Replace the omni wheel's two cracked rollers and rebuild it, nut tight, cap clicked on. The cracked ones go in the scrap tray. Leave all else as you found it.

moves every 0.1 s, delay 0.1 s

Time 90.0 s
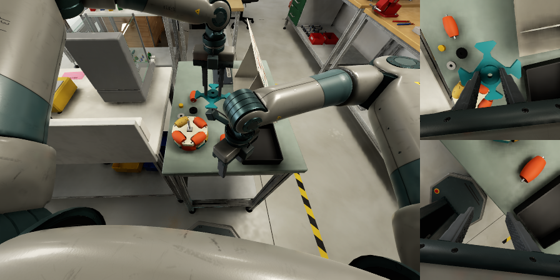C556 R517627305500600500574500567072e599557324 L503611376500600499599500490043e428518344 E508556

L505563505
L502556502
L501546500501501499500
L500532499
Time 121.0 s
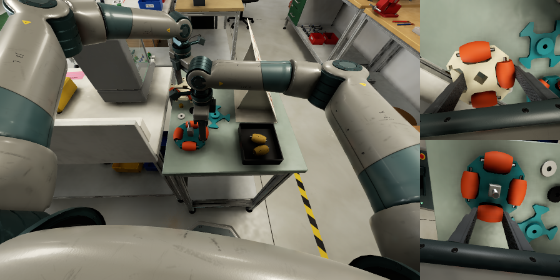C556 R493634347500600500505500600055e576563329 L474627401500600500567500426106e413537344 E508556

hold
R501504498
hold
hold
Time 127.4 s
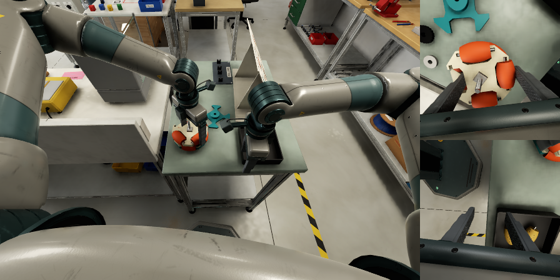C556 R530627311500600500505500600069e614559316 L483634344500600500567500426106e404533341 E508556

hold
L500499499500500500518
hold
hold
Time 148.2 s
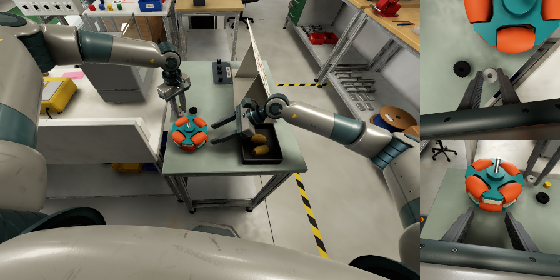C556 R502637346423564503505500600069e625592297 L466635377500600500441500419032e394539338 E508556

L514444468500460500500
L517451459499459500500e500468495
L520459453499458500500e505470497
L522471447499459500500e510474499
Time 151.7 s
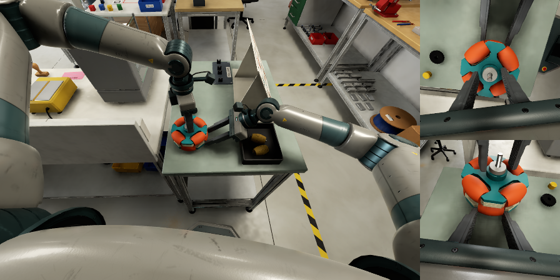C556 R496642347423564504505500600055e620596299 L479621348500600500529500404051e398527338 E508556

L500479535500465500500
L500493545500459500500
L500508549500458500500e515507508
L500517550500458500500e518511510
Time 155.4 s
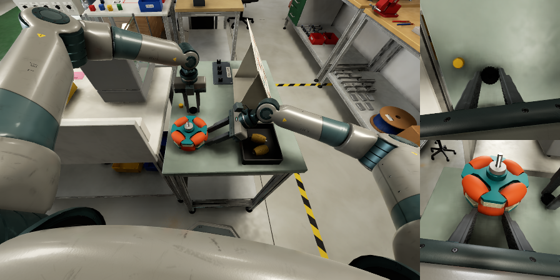C556 R496642346423564504505500600055e620596299 L479641387500600500600500509038e412541345 E508556

L499448476500463500500
L499447464500457500500
L499451455499455500500
L499458447499454500500e486463487
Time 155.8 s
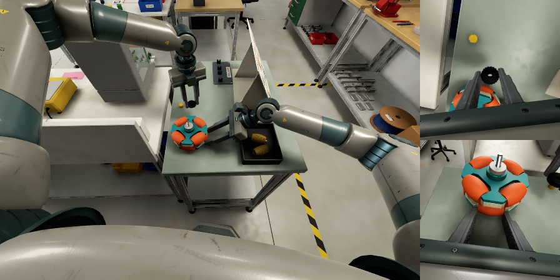C556 R496642346423564504505500600055e620596299 L479626379500600501587499549038e408531342 E508556

L500464442499454500500
R500499499 L499472439499454500500
L499480440498457500500
L499493450498470500500
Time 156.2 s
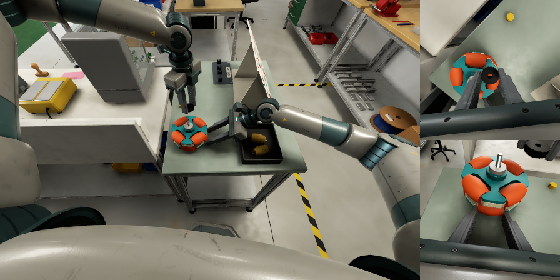C556 R496642347423564504505500600055e620596299 L479613357500600501542499591038e401516336 E508556

L499503465
L500506481
hold
hold
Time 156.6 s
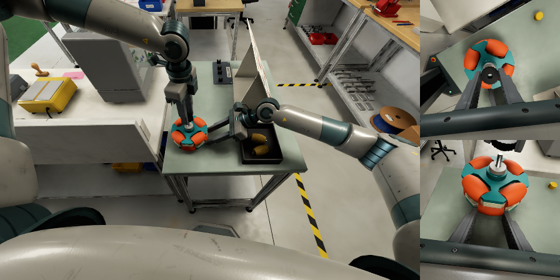C556 R496642347423564503505500600055e620596299 L479614348500600500530500595038e400515336 E508556

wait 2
L499502499
L498505499
hold
L498503499
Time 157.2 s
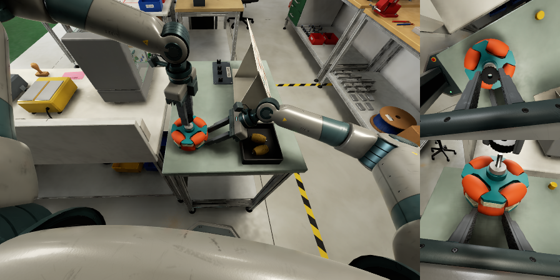C556 R496642347423564503505500600055e620596299 L479615348500600500530500595038e400516336 E508556

L499505499
L499509498
L500512498
L500513499e505506504
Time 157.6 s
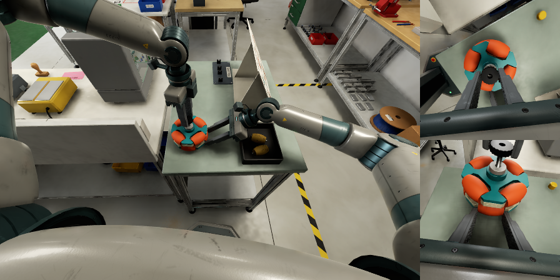C556 R496642347423564503505500600055e620596299 L478617348500600500530500595038e400517336 E508556

L500509499
hold
hold
L499501499500522500500
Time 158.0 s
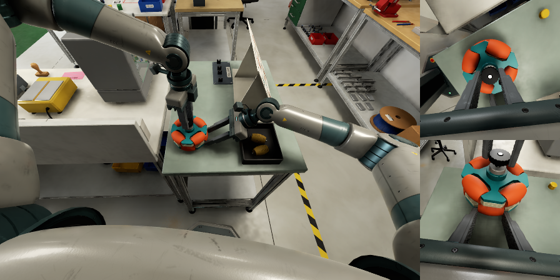C556 R496642347423564503505500600055e620596299 L478620348500600500530500595038e401518337 E508556

L499501499500545500500
L499501499500562500500e499508502
L499501499501566500500
L499501499501566500500
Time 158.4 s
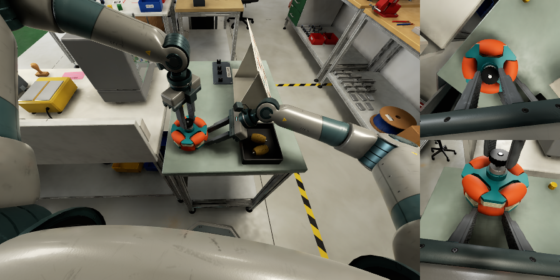C556 R496642347423564503505500600055e620596299 L478621348500600499574500568038e400520337 E508556

L499501498500567500500e500508502
L499501498500567500500
L499501498500567500500
L499501498500567500500e499506501
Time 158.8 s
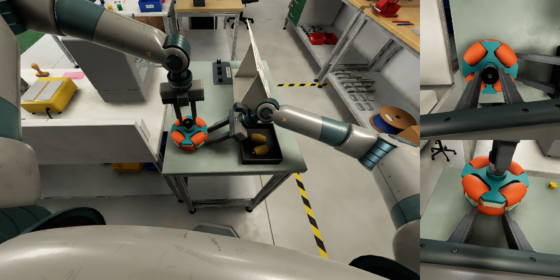C556 R496642347423564503504500600055e620596299 L478621348500600500600500493038e400523338 E508556

L499501498500567500500
L499501498500567500500
L498501498500566500500e499506501
L498501499500566500500
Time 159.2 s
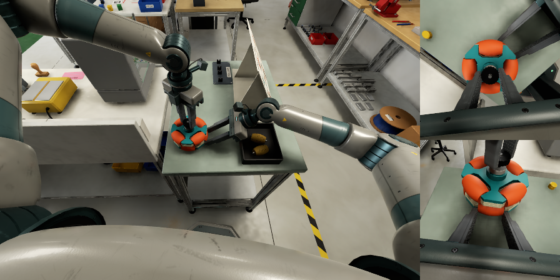C556 R496642347423564503505500600055e620596299 L478621348500600500564500423038e399524338 E508556

L498501499500567500500
L498501499500567500500e500506501
L498501499500567501500
L498501499500567501500
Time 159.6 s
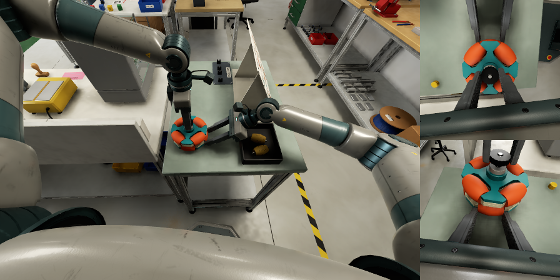C556 R496642347423564503505500600055e620596299 L478621348500600500499500400038e398525338 E508556

L498501499500567500500e500506501
L498501499500566500500
L498501499500566500500
L498501499501567500500e501506501
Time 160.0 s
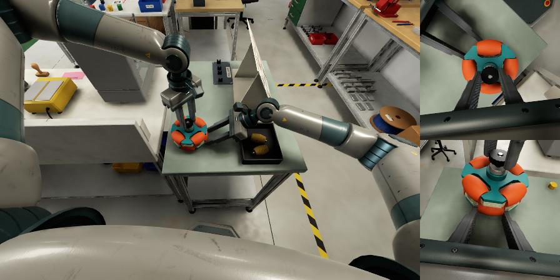C556 R496642347423564503505500600055e620596299 L478621348500600500427500432038e398526338 E508556

L499501500501567500500
L499501500501567500500
L499501500500567500500e500505501
L499501500500567500500
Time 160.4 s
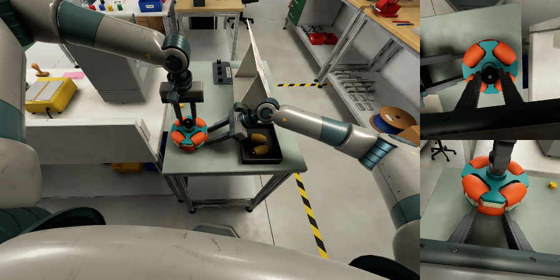C556 R496642347423564503505500600055e620596299 L478621348500600500400500506038e398528338 E508556

L499501499500567500500
L499501499500566500500e501504501
L499501499500563500500
L499501499500544500500
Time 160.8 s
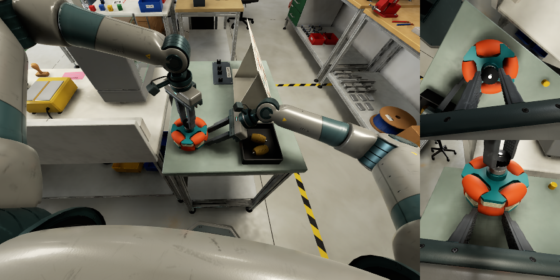C556 R496642347423564503505500600055e620596299 L478621348500600500444500583038e397529338 E508556

L499501499500523500500
hold
hold
hold
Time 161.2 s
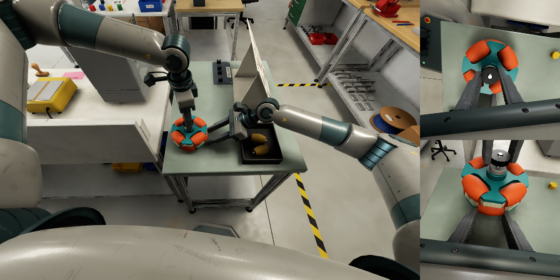C556 R496642347423564503505500600055e620596299 L478621348500600500470500595038e397529338 E508556

L499501499500477500512
L499501499500455500500e503500501
L499501499500438500500
L501499499500434500500e504497501
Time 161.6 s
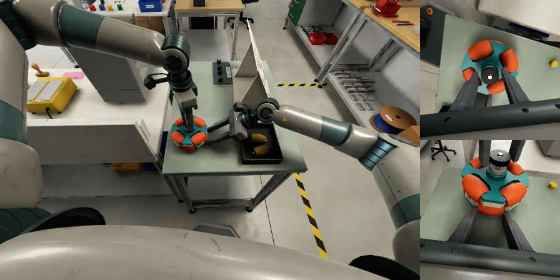C556 R496642347423564503505500600055e620596299 L478622348500600500441500581050e397529338 E508556

L501499499500433500500
L501499499500433500500e502495500
L500499499500433500500
L500499499500433500500
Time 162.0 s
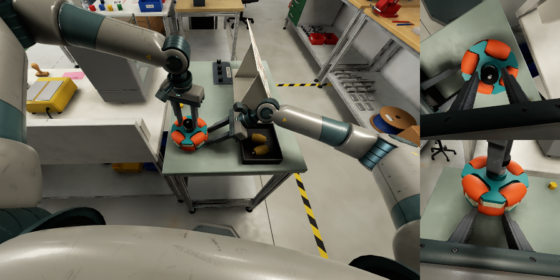C556 R496642347423564503505500600055e620596299 L478621348500600500402500522050e398528338 E508556

L500499499500433500500e503498501
L500499499500433500500
L500499499500433500500
L500499498500433500500e502497500
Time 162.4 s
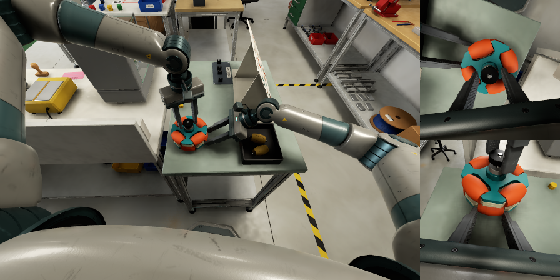C556 R496642347423564503505500600055e620596299 L478621348500600500417500444050e398527338 E508556

L500499499500432500500
L500499499500433500500
L500499499500433500500e502496500
L500499499501433500500
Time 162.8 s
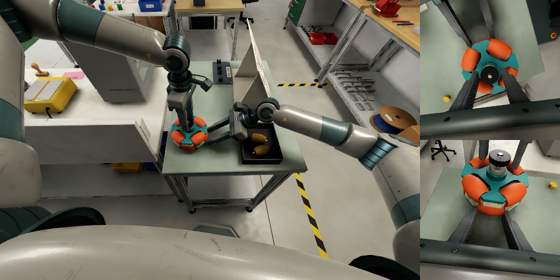C556 R496641347423564503505500600055e620596299 L478621348500600500496500400050e399525338 E508556

L500499499501433500500
L500499498500433500500e501496500
L500499499500433500500
L500499499500433500500
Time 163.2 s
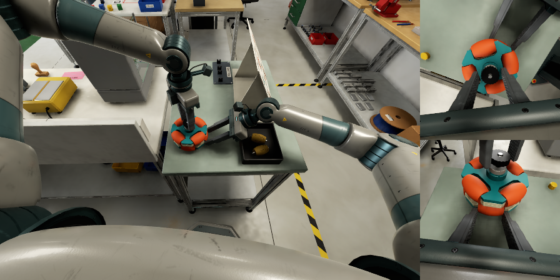C556 R496641347423564503505500600055e620596299 L478621348500600500562500422050e399524338 E508556

L500499499500433500500e502496500
L500499499500433500500
L500499499500433500500
L500499499500433500500e504495500
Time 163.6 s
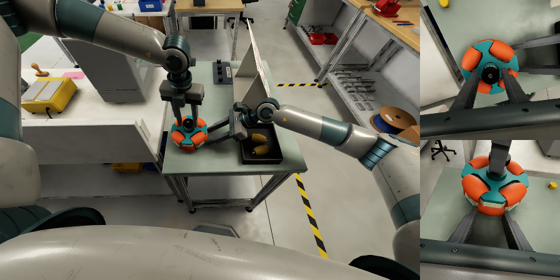C556 R496642347423564503505500600055e620596299 L478621348500600500600500503050e400522337 E508556

L500499499500433500500
L500499499500433500500
L500499498500433501500
L500499498500437501500e505495501
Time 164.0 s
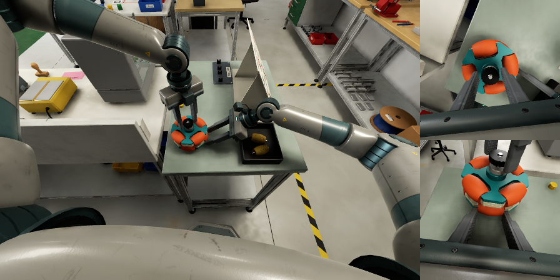C556 R496641347423564503505500600055e620596299 L478621348501600500573500568050e400520337 E508556

L500499499500456500500
L500499499500481500476
L500500499500516500500
L500500499500543500500
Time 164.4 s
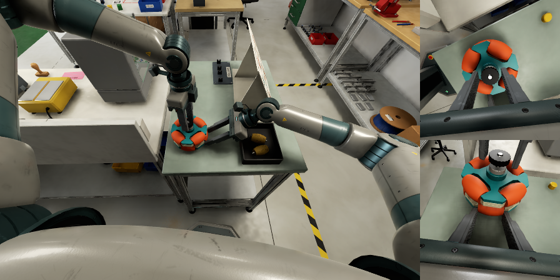C556 R496642347423564503505500600055e620596299 L478621348500600500524500597048e401519337 E508556

L500500499500561500500e500507502
L500500498500566500500
L500500498500567500500
L500500498500567500500e499506501
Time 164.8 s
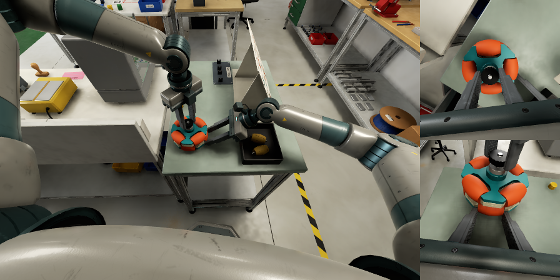C556 R496642347423564503505500600055e620596299 L478621348500600500575500566039e401521337 E508556

L499500498500567500500
L499500498500568500500
L499500498500567500500e499506501
L499500498500567500500
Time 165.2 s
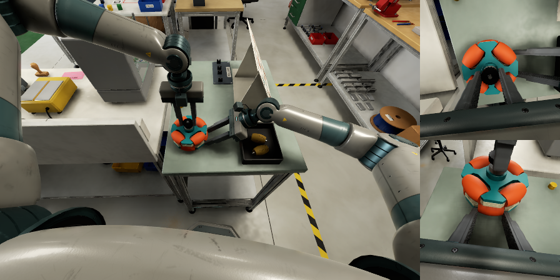C556 R496641347423564503505500600055e620596299 L478621348500600500599500490039e400523337 E508556

L499500498500567500500
L499500498500568500500e499505501
L498500498500567500500
L498500498500567500500
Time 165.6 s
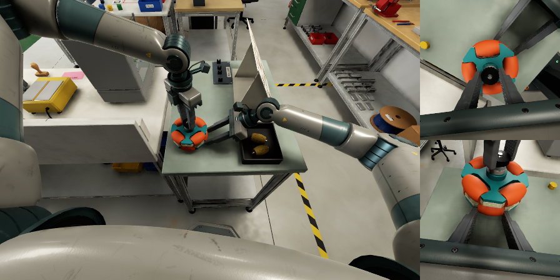C556 R496641347423564503505500600055e620596299 L478621348500600500560500420039e399524338 E508556

L498500499500567500500e499505501
L498500499500567501500
L498500499500567501500
L498500499500567500500e500506501
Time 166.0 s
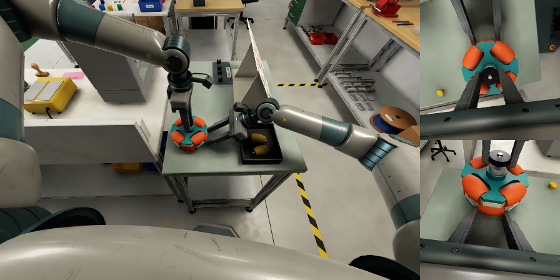C556 R496642347423564504505500600055e620596299 L479621348500600500482500402039e399526338 E508556

L498500500500567500500
L498500500500567500500
L498500500501567500500e499504500
L499500500501567500500
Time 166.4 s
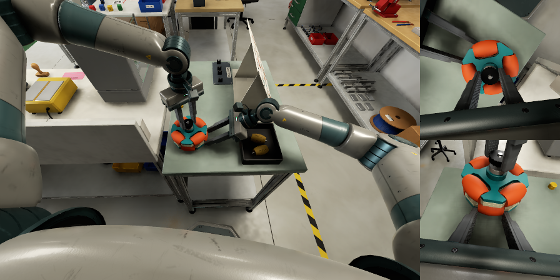C556 R496642347423564503505500600055e620596299 L478622348500600500416500446039e398528338 E508556

L499500500501567500500
L499500500500567500500e501504501
L499500500500567500500
L499500500500567500500
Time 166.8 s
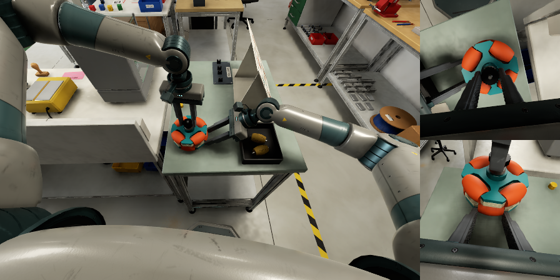C556 R496641347423564503505500600055e620596299 L478621348500600500406500535039e398528338 E508556

L499500500500567500500e500504501
L500500500500564500500
L500500500500545500500
hold
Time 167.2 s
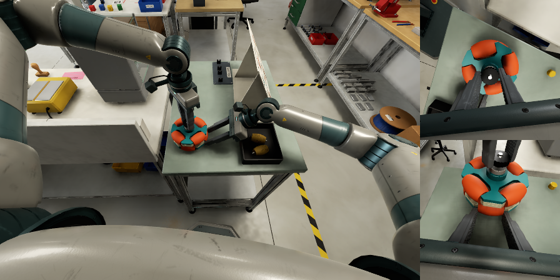C556 R496642347423564503505500600055e620596299 L478622348500600500459500591039e397530338 E508556

hold
L500500499500501500500
hold
L500500499500496500511
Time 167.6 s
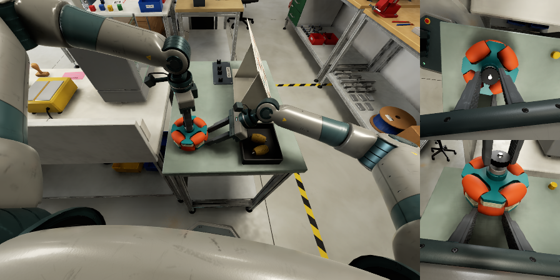C556 R496642347423564503505500600055e620596299 L478622348500600500470500595039e397530338 E508556

L500500499500477500500e500498500
L500500499500455500500
L500499499500440500500
L500498499500434500500e501497500
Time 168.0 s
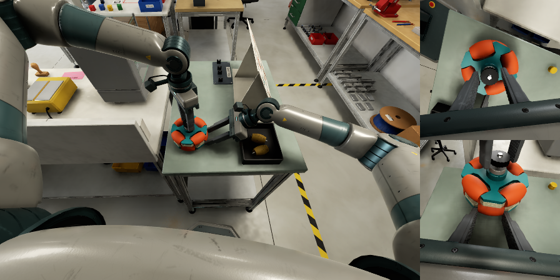C556 R496642347423564503505500600055e620596299 L478622348500600500441500580050e398529338 E508556

L500498499500433500500
L501499499500433500500
L501499499500433500500e503498501
L500499499500433500500
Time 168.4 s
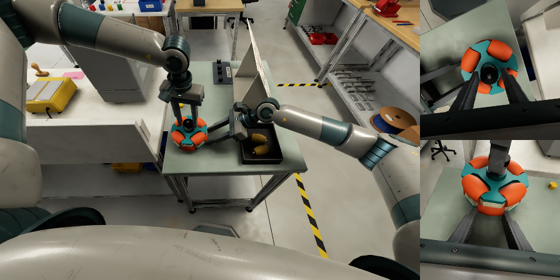C556 R496642347423564503505500600055e620596299 L478622348500600500401500512050e398528338 E508556

L500499499500433500500
L500500498500433500500e501497500
L500499498500433500500
L500499499500433500500
